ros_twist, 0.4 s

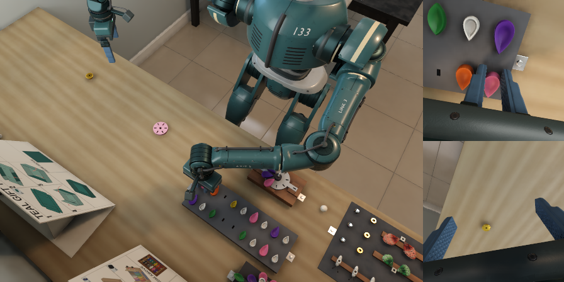R 360 -481 216, 1 0 -100, 76 65 1, 110. L 529 25 35, 0 -1 -100, 1 -100 1, 21. Base. Camera 806 255 962, -40 -29 -87, -59 81 1

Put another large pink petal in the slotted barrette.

right_twist: {linear: {x: 0.000, y: 0.000, z: 0.000}, angular: {x: 0.00, y: 0.00, z: 0.00}}
right_gripper: {position: 0.110}
left_twist: {linear: {x: -0.026, y: 0.023, z: 0.106}, angular: {x: 0.02, y: 0.01, z: 0.33}}
left_gripper: {position: 0.016}
cmd_vel: {linear: {x: 0.000, y: 0.000}, angular: {z: 0.000}}
